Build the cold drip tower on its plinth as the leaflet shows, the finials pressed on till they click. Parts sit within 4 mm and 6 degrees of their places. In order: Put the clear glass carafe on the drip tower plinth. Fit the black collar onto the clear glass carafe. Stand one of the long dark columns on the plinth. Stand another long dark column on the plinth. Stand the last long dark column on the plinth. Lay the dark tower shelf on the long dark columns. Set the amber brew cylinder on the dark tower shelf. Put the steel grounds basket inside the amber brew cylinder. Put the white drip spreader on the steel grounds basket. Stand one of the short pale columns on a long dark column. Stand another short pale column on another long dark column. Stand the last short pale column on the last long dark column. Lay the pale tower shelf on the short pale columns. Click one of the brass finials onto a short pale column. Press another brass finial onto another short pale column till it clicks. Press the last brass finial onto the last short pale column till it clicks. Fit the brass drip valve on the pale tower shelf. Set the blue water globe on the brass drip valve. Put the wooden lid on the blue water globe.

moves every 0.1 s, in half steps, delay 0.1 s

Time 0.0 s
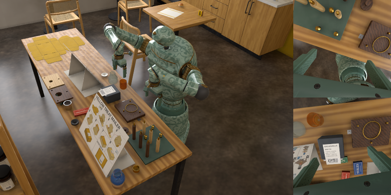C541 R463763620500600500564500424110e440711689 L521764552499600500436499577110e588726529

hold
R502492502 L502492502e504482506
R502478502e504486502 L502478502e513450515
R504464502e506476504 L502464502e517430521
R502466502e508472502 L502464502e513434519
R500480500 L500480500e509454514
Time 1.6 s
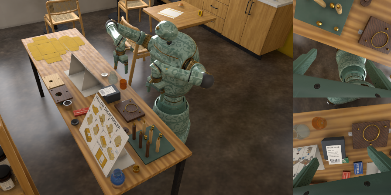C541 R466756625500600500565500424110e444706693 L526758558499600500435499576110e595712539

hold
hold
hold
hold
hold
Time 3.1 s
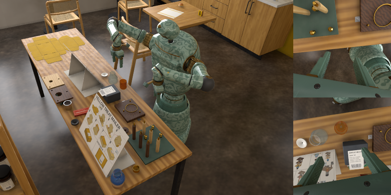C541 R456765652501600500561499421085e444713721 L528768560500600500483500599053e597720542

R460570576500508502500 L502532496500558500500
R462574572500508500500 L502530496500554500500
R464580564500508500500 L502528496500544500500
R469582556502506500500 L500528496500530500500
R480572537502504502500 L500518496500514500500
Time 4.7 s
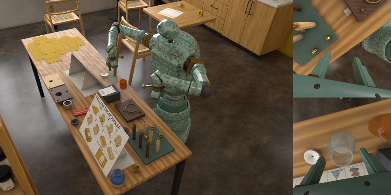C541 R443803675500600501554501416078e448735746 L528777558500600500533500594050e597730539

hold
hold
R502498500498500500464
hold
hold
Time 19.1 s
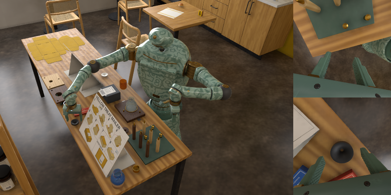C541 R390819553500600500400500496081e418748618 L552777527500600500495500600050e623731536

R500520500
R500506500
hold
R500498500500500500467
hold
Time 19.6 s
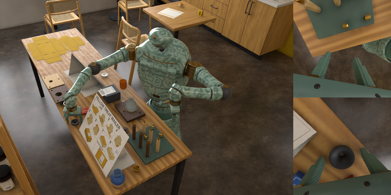C541 R390822553500600500400500496078e419751617 L552777527500600500495500600050e623731536

hold
hold
hold
R500500502500500500493
R500500502500500500504
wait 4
R504472506
R511446511500502500500
R528424527500508500500
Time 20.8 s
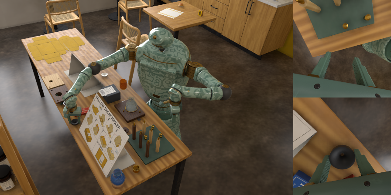C541 R390821553500600500400500496053e419750618 L552777526500600500495500600050e623731536

R548420543500516500500
R563424555500524498500
R575436560502530498500
R584446561502534498500
R589454559502536498500
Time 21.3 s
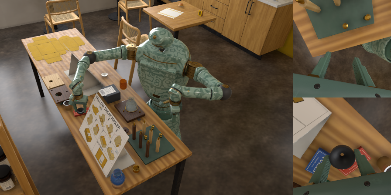C541 R402802564499600499401499512053e410739635 L552777527500600500495500600050e623731536

R593458555502538498500
R597464553502538498500
R601468548502536498500
R605472546502536498500
R607474542502538498500
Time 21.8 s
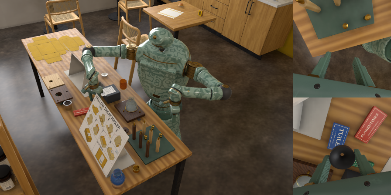C541 R426792577499600500410500544053e407736647 L552777527500600500495500600050e623731536

R608478538500538500500
R610482532500536500500
R612484528502536498500
R613488524502536498500
R613492520500534498500
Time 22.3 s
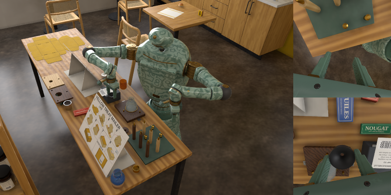C541 R454786586499600500429500570053e408735641 L552777527500600500495500600050e623731536

R613498514500528498500
R609502508500520498500
R588510503502512498500
R564516500
R534512498500502498500
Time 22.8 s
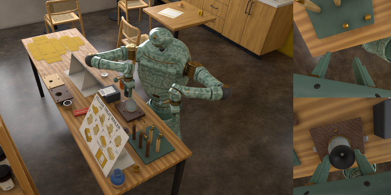C541 R481786589499600500446500584053e417738620 L552777526500600500495500600050e623731536

R512504499
hold
hold
R500512500
R500526498
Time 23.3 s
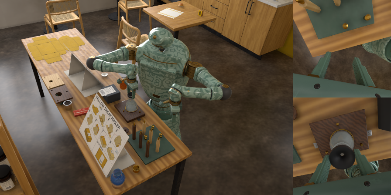C541 R485788589500600500447500585053e419740617 L552777527500600500495500600050e623731536

R500532500
R500530500
R502520502
hold
hold
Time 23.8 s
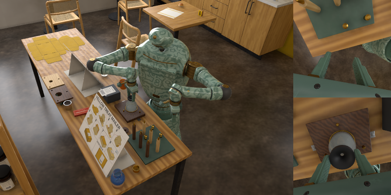C541 R485795589500600500447500584053e419744617 L552777527500600500495500600050e623731536

R500502500500500500521
hold
hold
hold
hold
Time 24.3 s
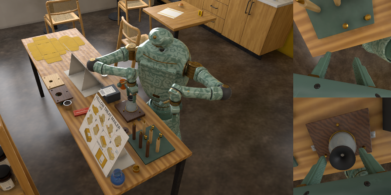C541 R485795589500600500446500584074e419744617 L552777527500600500495500600050e623731536

hold
R500476502 L486482499
R496450502500504500500 L466468498500504500500
R478434501500512500500 L438466495498508500500
R460432500500524500500 L415476493498514500500
R450444499500532500500 L401484491500518500500
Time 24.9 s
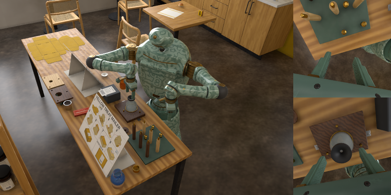C541 R482785589500600500452500588074e418739618 L543772526500600500499500600050e616727534

R450460501500536500500 L397492492500520500500
R448472501500538500500 L397498490500520502500
R448478499500538500500 L397504490500520502500
R446482499500536500500 L397510492498520502500
R446484499500536502500 L397514492498520500500
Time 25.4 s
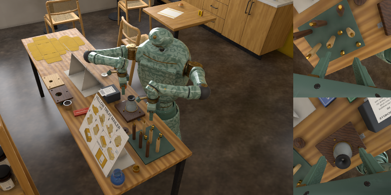C541 R469776589501600500483500598074e412734630 L516771523501600501516499599050e590726530

R444486501500538502500 L401520491498518500500
R444490499500538500500 L411526493500514502500
R444492499500538500500 L434530494498510502500
R446492499500538500500 L458530496
R446494501500538502500 L482520497
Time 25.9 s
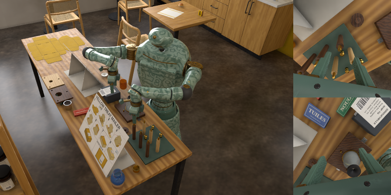C541 R454773588500600500517500599074e408734641 L494777521501600500529500596050e566731533

R444496499500536502500
R444498499500536500500 L500500500
R444500499498538500500
R438506499500536500500
R434512500500534500500
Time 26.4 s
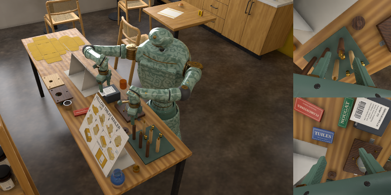C541 R439773588500600500549500587074e406735649 L493779521500600500529500596050e563733534

R442520499500524502500
R456526500500512502500
R478518499500504502500
hold
hold
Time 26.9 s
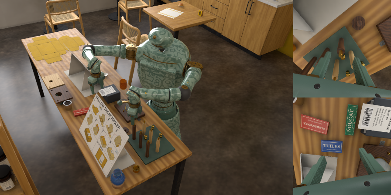C541 R427778588500600500561500579074e406737655 L493779521500600500529500596050e563733534

hold
hold
hold
L498516498
L496534494
L498548496
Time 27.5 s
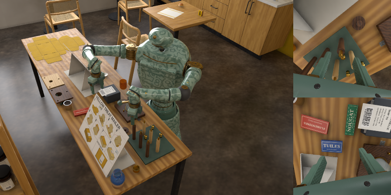C541 R428778588500600500561500579074e406737655 L493780520500600499529500596050e563734534

L500552500
R500498502 L502552502
L502552502
L500546502
L500538502
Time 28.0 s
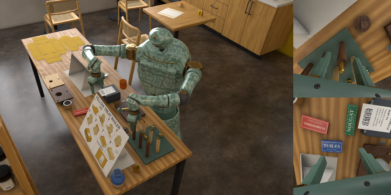C541 R427778588500600500561500579074e406737655 L492793520500600500529500596050e563742534

L500522502
hold
hold
L502498500500500500466
hold
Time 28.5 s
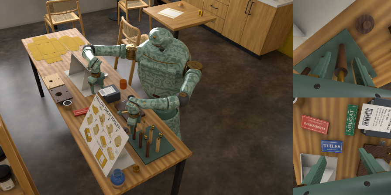C541 R427778588500600500561500579074e406737655 L492799520500600500529500596050e563746534

hold
hold
hold
L500498502500500500493
L500498502500500500504
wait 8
L500470502
L500442508502500502500
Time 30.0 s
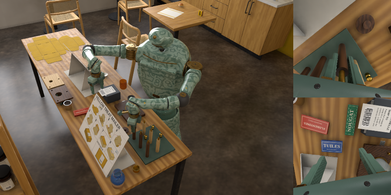C541 R427778588500600500561500579074e406737655 L492799520500600500529500596021e563746534

L498420528502502502500
L495414552
L492414573500504498500
L491420587500504498500
L489430597500506500500
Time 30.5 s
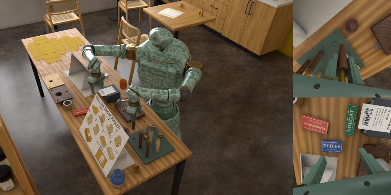C541 R427778588500600500561500579074e406737655 L491780529500600500530500595021e563733534

L488436601502506500500
L488444607502506500500
L488450609502506500500
L488458613500506500500
L486464613500506500500e466462534
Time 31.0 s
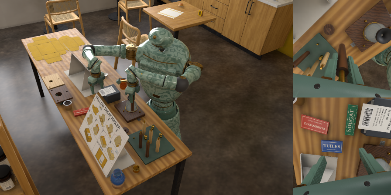C541 R427778588500600500561500579074e406737655 L488765556500600500535500594021e559719539

L486474615500506500500e458472536
L486484617502508500500
L486500617502508500500
L488514615502506502500
L490538607500506502500
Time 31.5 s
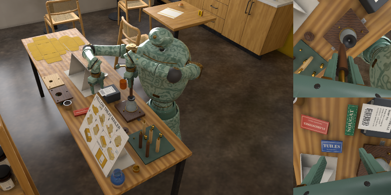C541 R427778588500600500561500579074e406737655 L485760585500600500541500591021e547711550

L491562595500506502500
L492584573502504500500
L495596548502504500500
L497586526
L501564512
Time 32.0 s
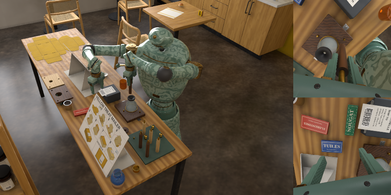C541 R427778588500600500561500579074e406737655 L483777607501600500545500589021e535718557

L500534506
L500512502
hold
hold
hold
hold
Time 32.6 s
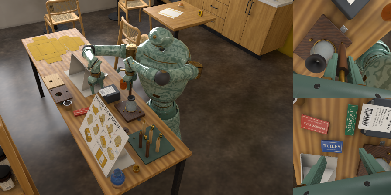C541 R427778588500600500561500579074e406737655 L482786608500600500545500589021e533724557

L502500498
hold
hold
hold
L500522504e496520498
L502542504e494536496
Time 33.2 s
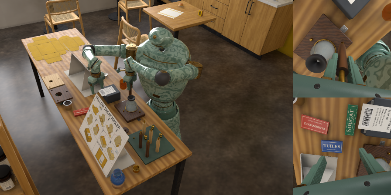C541 R427778588500600500561500579074e406737655 L482786608500600500545500589021e534724557

L502544504
L500530502
L500524502
L502522502
L502514502
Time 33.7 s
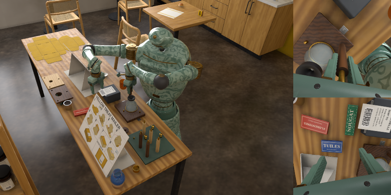C541 R427778588500600500561500579074e406737655 L482796608500600500545500589021e532731557

hold
hold
L500500500500500500519
hold
hold
hold
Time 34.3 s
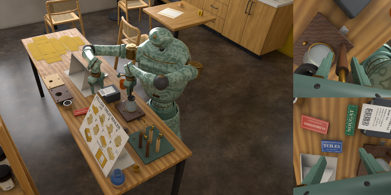C541 R427778588500600500561500579074e406737655 L482797608500600500545500589040e532732557

hold
hold
hold
hold
L502476502
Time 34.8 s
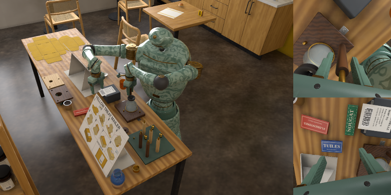C541 R427778588500600500561500579074e406737655 L482797608500600500545500589040e532732557

L502452500
L500438500
L500436500
L500434500
L502434494
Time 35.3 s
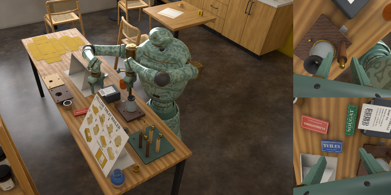C541 R427778588500600500561500579074e406737655 L482786608500600500545500589040e534724557

L508434469
L513438439500498500500
L519452413500494500500e552482457
L522468397500492500500e557500449
L524482390500492498500
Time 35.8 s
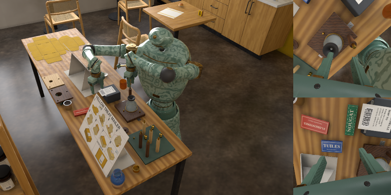C541 R427778588500600500561500579074e406737655 L485770597499600500544500590040e542715552

L524488388498492498504
L524494388498490498500
L524498388500490500500
L524502387500490500500
L524504387498490500505
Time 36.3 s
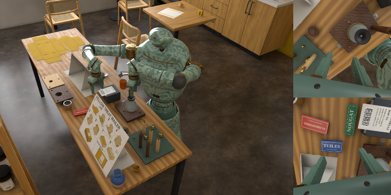C541 R427778588500600500561500579074e406737655 L490767568500600501536500593044e558718540

L524506388498490498500
L524508390498490498500
L522512391498490500500
L524514388498490500500
L524514388500492500500
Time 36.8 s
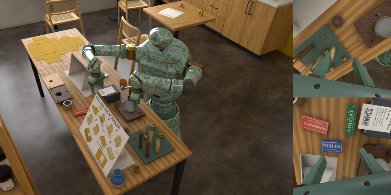C541 R427778588500600500561500579074e406737655 L496769539500600500528500596049e568723534

L522518391500492500500
L522522395498492500500
L520526401
L516528423498496500500
L509528447
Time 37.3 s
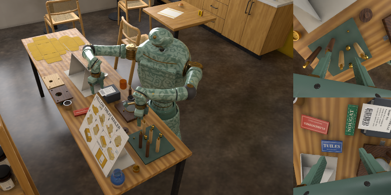C541 R427778588500600500561500579074e406737655 L502774511500600501521499598049e571730532

L505518476
L502506494
hold
hold
hold
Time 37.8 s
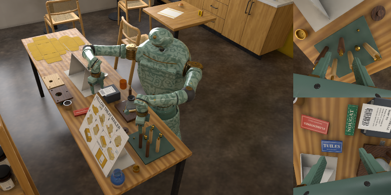C541 R427778588500600500561500579074e406737655 L503778503500600500520500598049e570733532

hold
L498498502
hold
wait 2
L498516498
L496536496
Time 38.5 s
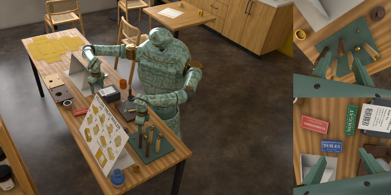C541 R427778588500600500561500579074e406737655 L503778504500600500520500598049e569733532

L498550498
L500554500
L502554502
L502552502
L500548500
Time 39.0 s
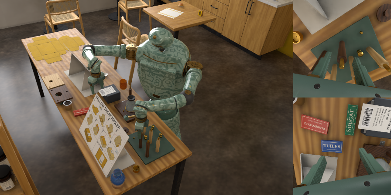C541 R427778588500600500561500579074e406737655 L503790503500600500520500598049e569740532

L500540500
L502522502
L502506502
hold
L500498500500500500467
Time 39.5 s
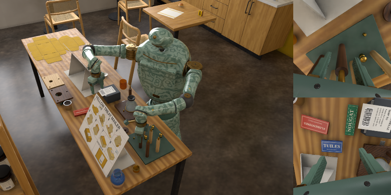C541 R427778588500600500561500579074e406737655 L503798503500600500520500598049e569745532

hold
hold
hold
hold
L500498502500500500493
L500498502500500500504
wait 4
L500476502
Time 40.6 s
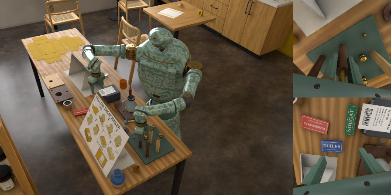C541 R427778588500600500561500579074e406737655 L502798503500600500520500598021e569745532

L498452508
L486442537500498500500
L474448568500496500500
L465458590500494498500
L462468600500492500500
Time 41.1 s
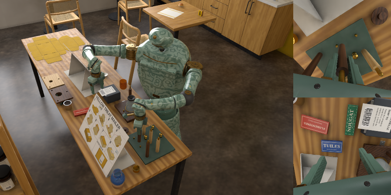C541 R427778588500600500561500579074e406737655 L500789510500600500519500598021e569739532

L460476604500490500500
L460480606500488500500
L458484607502488500500
L460486606502488500500
L460488606500488500500
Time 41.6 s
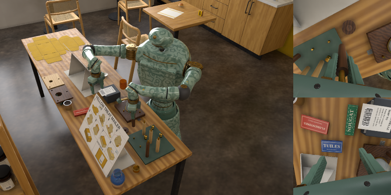C541 R427778588500600500561500579074e406737655 L489783536500600499510501600021e562731535

L460492606500488502500
L460494606500488502500
L460498604502488502500
L460502602502490500500
L461508596500492500500
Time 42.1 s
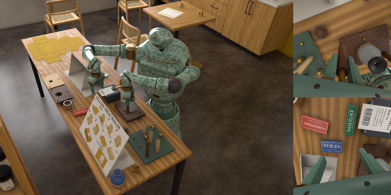C541 R427778588500600500561500579074e406737655 L479781564500600500498500600021e548725543

L472516578
L481520553
L491514525
hold
hold
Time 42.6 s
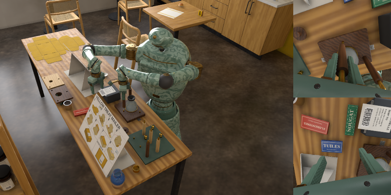C541 R427778588500600500561500579074e406737655 L472785581501600499495501600021e538726552

hold
hold
hold
L502500500
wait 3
L498518502
L496538504
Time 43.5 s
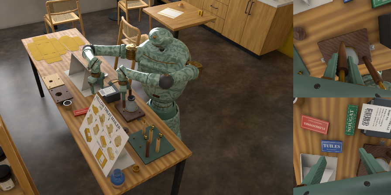C541 R427778588500600500561500579074e406737655 L472786581500600500495500600021e538726551

L496542504e494536498
L498534502
L500528502
L502526502
L502516502
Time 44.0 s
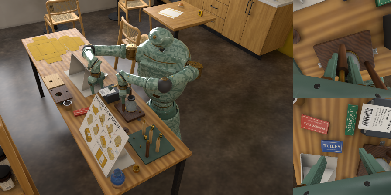C541 R427778588500600500561500579074e406737655 L472795581500600500495500600021e537733551

hold
hold
L500500500500500500519
hold
hold
L502500502
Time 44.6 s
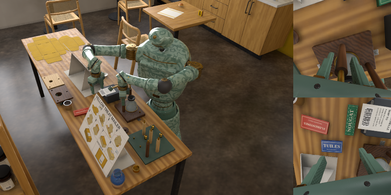C541 R427778588500600500561500579074e406737655 L472797581500600500495500600040e537734551

hold
hold
hold
hold
hold
